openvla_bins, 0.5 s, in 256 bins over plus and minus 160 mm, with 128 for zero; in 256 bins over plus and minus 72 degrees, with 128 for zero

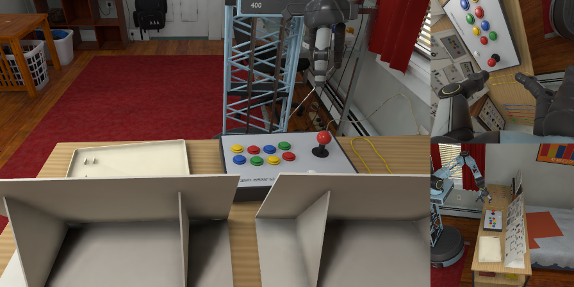R 257 -167 761, 3 94 33, 38 -31 87, 54, tips 0 -40 176, 30 124 158, 0 38 178, -30 124 158. Camera 537, 0 -81 -59

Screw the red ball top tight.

127 125 129 127 128 128 93 128 128 128 128 128 128 128 128 128 128 129 127
